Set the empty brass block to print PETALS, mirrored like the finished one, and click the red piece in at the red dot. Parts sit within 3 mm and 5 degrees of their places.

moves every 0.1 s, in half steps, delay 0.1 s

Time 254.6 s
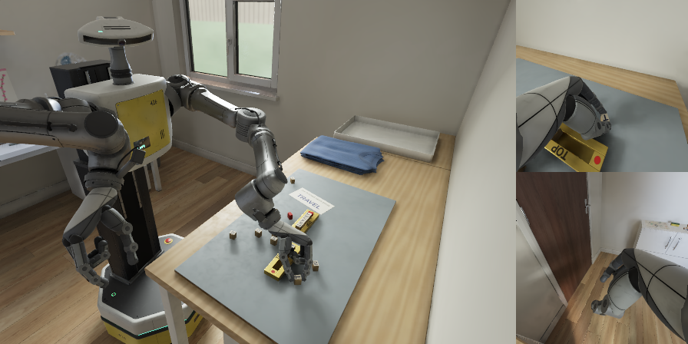C529 R439599338545585472447500415026t514521634i517580635m507547580r489544571e352533352 L529646375506581442401500489005t516465634i518436636m507453575r489456567e495585487

L497448510499508502500t501488497m500500497r500499497
L497450519498516504500
L499460531499526506500t501488497m500500497r500499497
L497470539500534509500
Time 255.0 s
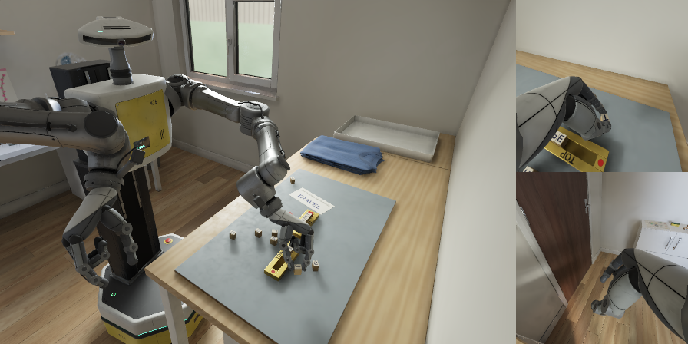C529 R439599338545585472447500415026t514521634i517580635m507547580r489544571e352533352 L529636377502581442400499494005t516466634i518436636m507453572r489456563e499580491

L498482542499536511500t501488496m500500497r500499498
L498492542501538512500
L496498541502540510500t501488496m500499498r500498499e522528552
L497500539502540510500t501489497e516534547
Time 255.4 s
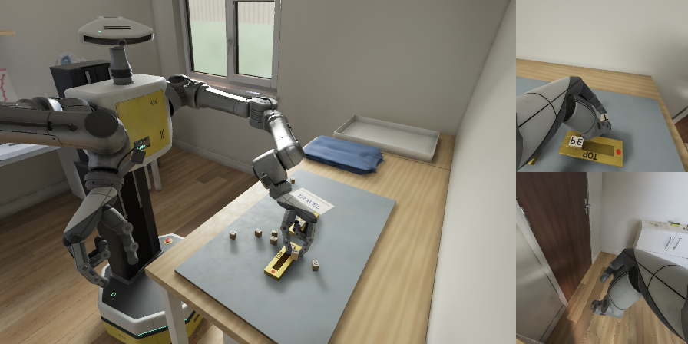C529 R439599338545585472447500415026t514521634i517580635m507547580r489544571e352533352 L527633385482581444402492520005t516465634i518436636m507453569r489455561e507580505

L499506540503538511500e509540539
L497514539504536509500
L496520532503530506500
L497522523502522505500
